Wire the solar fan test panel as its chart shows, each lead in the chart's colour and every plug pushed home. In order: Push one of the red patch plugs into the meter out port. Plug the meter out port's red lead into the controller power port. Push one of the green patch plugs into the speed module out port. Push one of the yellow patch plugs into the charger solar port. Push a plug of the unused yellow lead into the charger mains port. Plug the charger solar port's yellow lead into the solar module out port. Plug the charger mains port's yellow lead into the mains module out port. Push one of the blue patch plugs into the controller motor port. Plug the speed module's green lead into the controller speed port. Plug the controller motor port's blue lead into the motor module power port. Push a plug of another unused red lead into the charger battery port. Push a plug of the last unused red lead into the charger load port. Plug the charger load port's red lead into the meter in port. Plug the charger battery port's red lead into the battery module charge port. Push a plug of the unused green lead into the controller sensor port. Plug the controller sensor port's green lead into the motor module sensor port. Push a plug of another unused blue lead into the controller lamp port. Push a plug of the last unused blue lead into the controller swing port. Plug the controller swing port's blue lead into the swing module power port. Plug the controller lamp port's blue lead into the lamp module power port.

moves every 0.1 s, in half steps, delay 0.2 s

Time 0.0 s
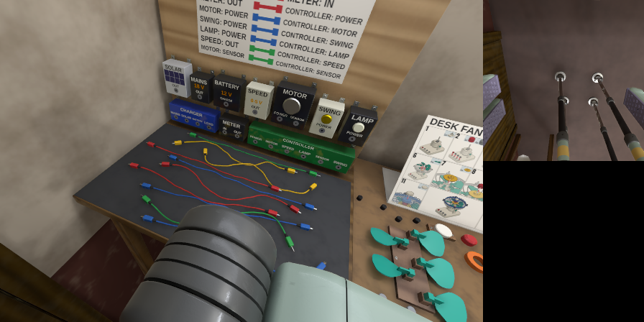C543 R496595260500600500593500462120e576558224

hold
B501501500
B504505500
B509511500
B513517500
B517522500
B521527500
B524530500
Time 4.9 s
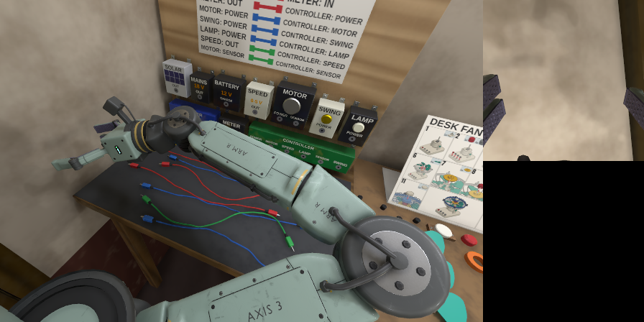C543 R420578342404526510484479404120e544560275

R590522597446574537500e508510450
R597536582449568534500e507508454
R596546565451562528500
R589552548457554522500
R580550533465546518500
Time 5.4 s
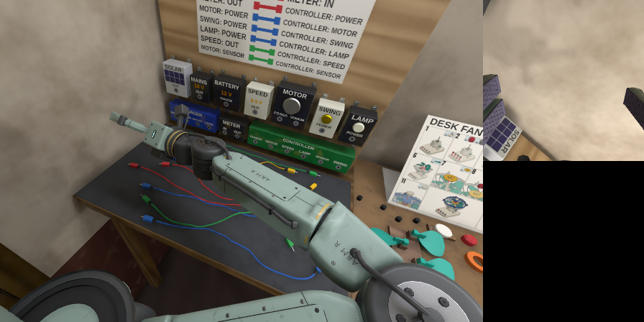C543 R442582368423514562450427454120e546562262

R565544519472536514500
R545532511480524508500
R526520504488514504500
R510508501
R502502501498502499500
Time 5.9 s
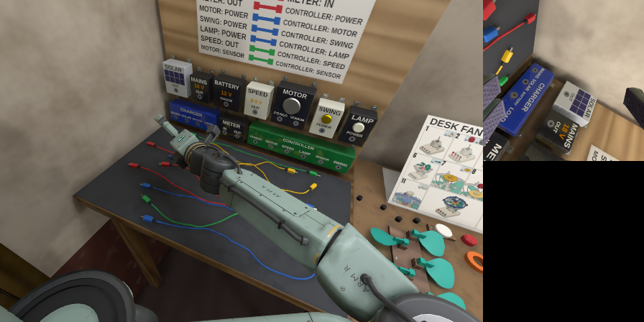C543 R459593374444524579452413493120e547563255

hold
hold
hold
R501498503499502502500
R505498510494508506500
R511500518486516510500
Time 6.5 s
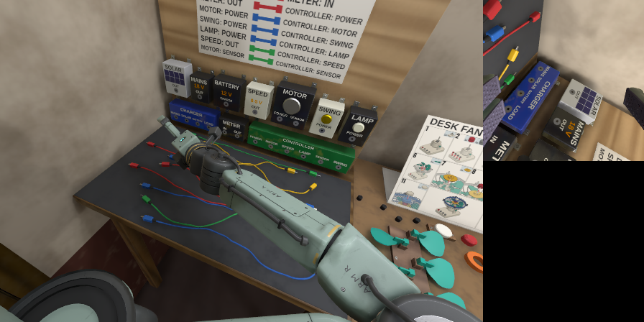C543 R460594374445525580452412495120e546563254

R515500526480522517500e499498521
R521502532474530523500
R527508534466538527500e497494535
R528512530462544527500e495490542
R526516523455548529500e493490548
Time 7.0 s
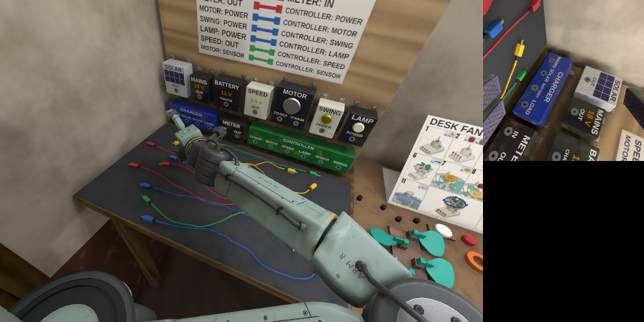C543 R463594380456531584465408516120e546562259

R523520514450550530500e491494554
R513524498448550529500e490494558
R504526482445548526500e486494561
R495522469443544521500e486496563
R488516458441538519500e483500566
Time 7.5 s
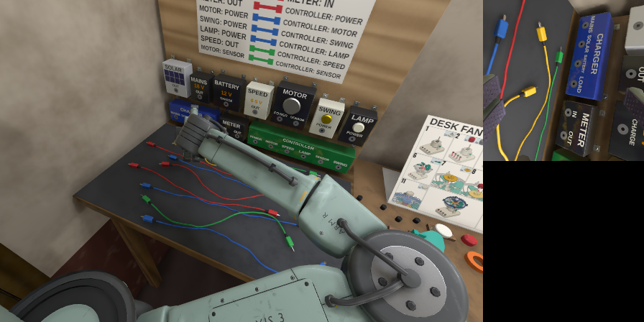C543 R469599385481559578508421561120e544560272

R481504456443530515500e482506568
R478494459446520512500e478514573
R478488465448508510500e479522571
R479484474455500510500e479522565
R482482479463496509500e481526557
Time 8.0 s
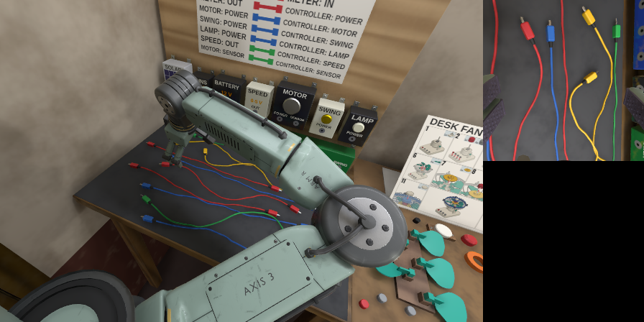C543 R466602374488590542541465584120e540562289

R484482484470492509500e483522547
R489488488479492508500e487518534
R494494494489496503500e491510520
hold
hold
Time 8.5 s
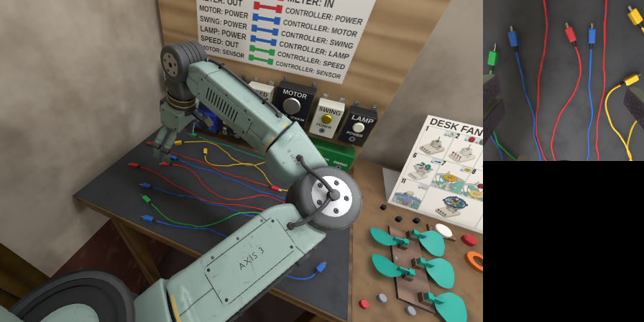C543 R461597369479597511539498592120e535568303

R500500500500500500500
hold
R499500502500500500460
R492504512500500500460
R479508525500500500460
R465512541500500500460
R455518555500500500460
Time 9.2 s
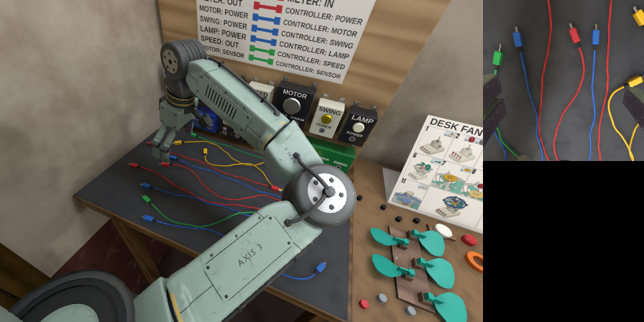C543 R460597369479597509538500592116e534568305

R447522567500500500460e452498558
R436526578502500501460e441500563
R430528584502500501460e431504568
R431532583502500501460e428510565
R441534571502500501462e436514553
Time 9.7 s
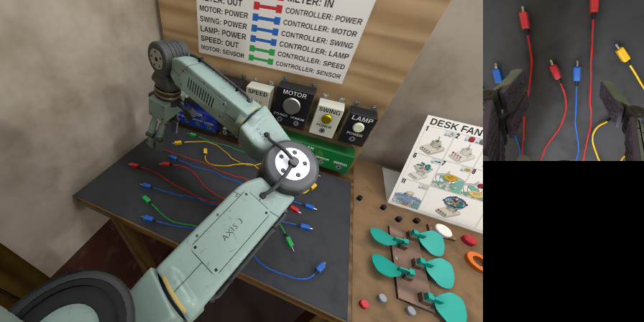C543 R447602385479597508538501592073e522568320

R451536560e446520543
R468536540e468520525
R485536520e487516513
R496522507
hold
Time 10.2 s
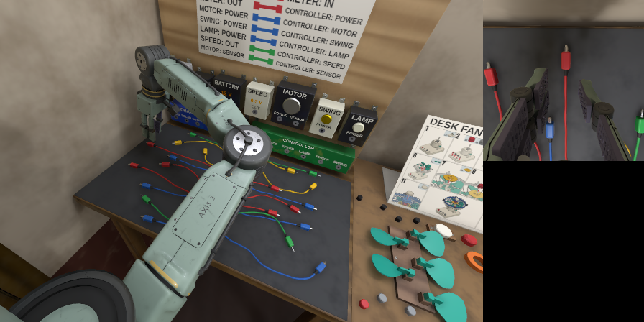C543 R433611402479597508538501593028e506572333

R500500500
hold
hold
R500504500
R498508499
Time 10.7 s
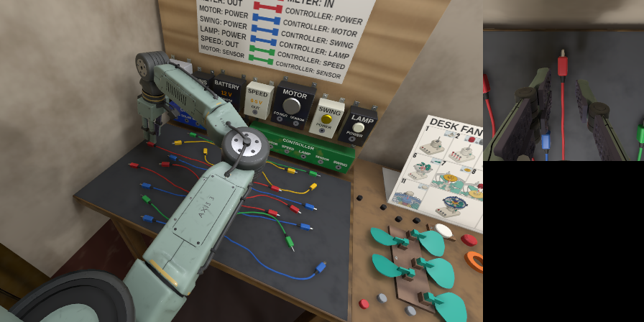C543 R432614403479597509538500592026e506573334

R497512501
R497512501
R498512499
R498510499
R497512501
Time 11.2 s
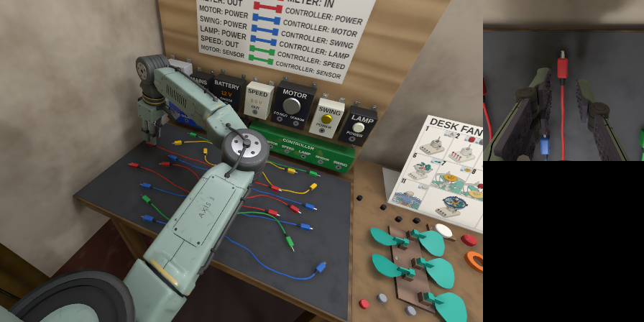C543 R432617403479597509538500592026e506575334

R497512501
R498512499
R498510499
R497510501
R497510501
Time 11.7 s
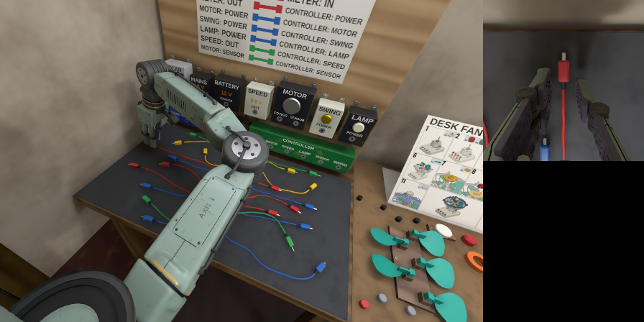C543 R431620403479597509538500592026e506576334

R497510501
R497510501
R497510501
R497508501
R498506499
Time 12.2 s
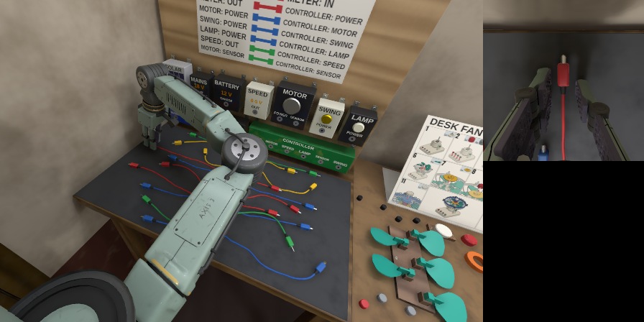C543 R430623404479597509538500592026e506578335

R498506499e501496498
R500506500
R499506502
R499506502
R500500500
hold
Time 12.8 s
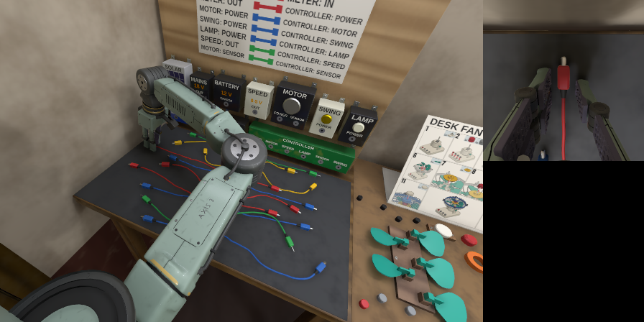C543 R430624404479597509538500592027e506578335

hold
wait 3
R500502500500502500474
R501502498
R501502498500500500500
hold
